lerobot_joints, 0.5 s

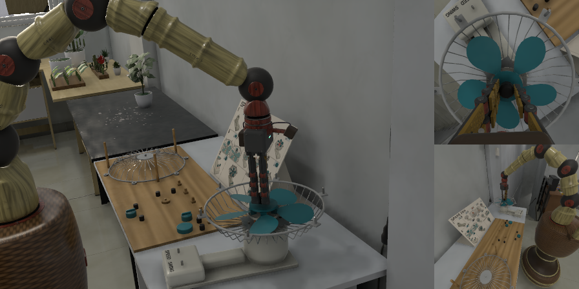R joints 22 27 24 75 1 54 -165, 650 -248 923, 0 1 -100, 61 80 1, 28. Torso joints 169. Base. Camera 207 -1337 1476, 28 90 -33, 94 -32 -8
{"j1.pos": 22.0, "j2.pos": 27.0, "j3.pos": 23.7, "j4.pos": 74.6, "j5.pos": 0.5, "j6.pos": 54.5, "j7.pos": -165.0, "grip.pos": 22, "t1.pos": 168.8, "forward.pos": 0.0, "left.pos": 0.0, "turn_left.pos": 0.0}

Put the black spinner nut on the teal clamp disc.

{"j1.pos": 22.0, "j2.pos": 27.1, "j3.pos": 23.8, "j4.pos": 74.5, "j5.pos": 0.4, "j6.pos": 54.2, "j7.pos": -134.1, "grip.pos": 0, "t1.pos": 168.8, "forward.pos": 0.0, "left.pos": -0.1, "turn_left.pos": 0.0}
